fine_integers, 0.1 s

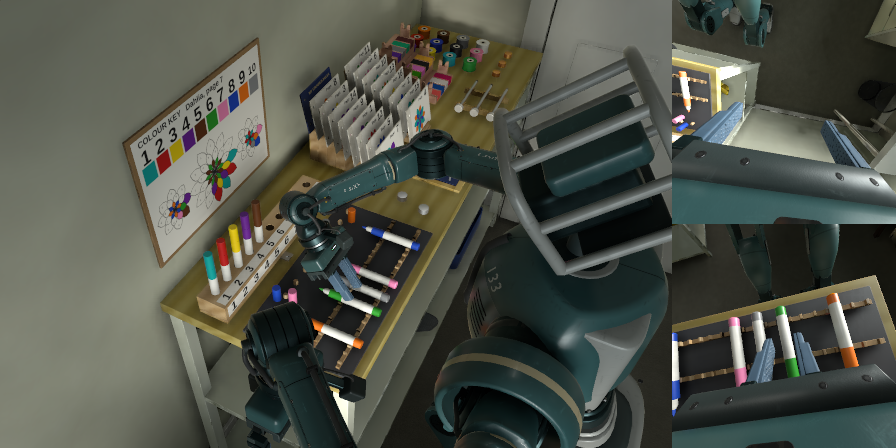R 402 -59 54, -57 1 -82, 0 100 1, 28. L 295 342 259, 0 0 -100, 0 100 0, 110. Base. Camera 61 661 1022, 33 -63 -70, -88 -47 0
40172,-5941,5378,-4,-25410,-140,2822,29496,34247,25895,-9,31415,-3,11000,0,0,0

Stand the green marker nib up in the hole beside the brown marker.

40125,-5852,4679,-10,-25420,-127,2822,29493,34248,25887,-4,31416,-2,11000,-13,-21,0
